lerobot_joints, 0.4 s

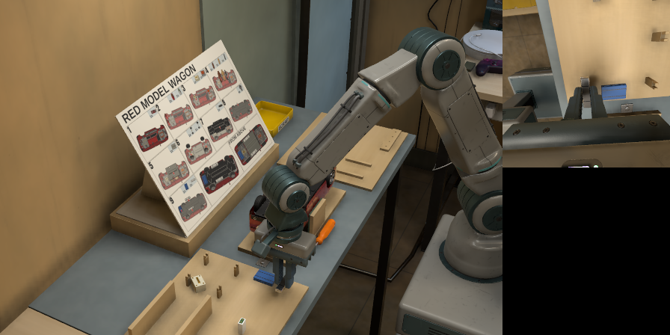R joints -29 22 22 109 -11 51 -34, 374 342 43, 0 0 -100, 100 1 0, 12. Torso joints 368. Camera -48 1219 983, 40 -72 -57, -88 -48 -2
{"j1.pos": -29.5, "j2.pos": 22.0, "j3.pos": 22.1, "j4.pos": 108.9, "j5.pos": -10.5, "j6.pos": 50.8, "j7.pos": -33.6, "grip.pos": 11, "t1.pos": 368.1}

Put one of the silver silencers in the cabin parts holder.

{"j1.pos": -29.8, "j2.pos": 23.7, "j3.pos": 21.6, "j4.pos": 110.1, "j5.pos": -11.5, "j6.pos": 47.9, "j7.pos": -33.0, "grip.pos": 0, "t1.pos": 368.1}
